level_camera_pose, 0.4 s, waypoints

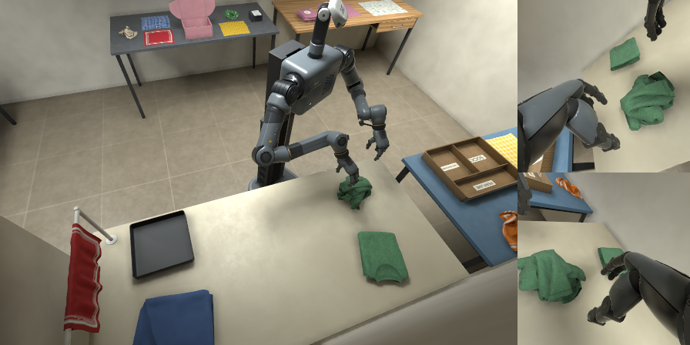R 477 1040 745, 0 100 1, 69 0 -73, 73, tips 17 2 123, 28 91 125, 6 92 125, -17 92 121. L 660 1039 903, 0 100 0, -39 0 92, 46, tips 17 -2 124, 27 -86 125, 6 -44 75, -13 -40 67. Base. Camera 1252, 3 81 59, 100 -4 0
R619760436500600501569500427073t500500500i500500500m500500500r500500500 L665760476500600500461500592046t500500500i500500500m500500500r500500500 B500500500

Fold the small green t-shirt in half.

R620761436500600501565501424074 L666762473499600499489501599030t500489500i499511499m500500499r500500499
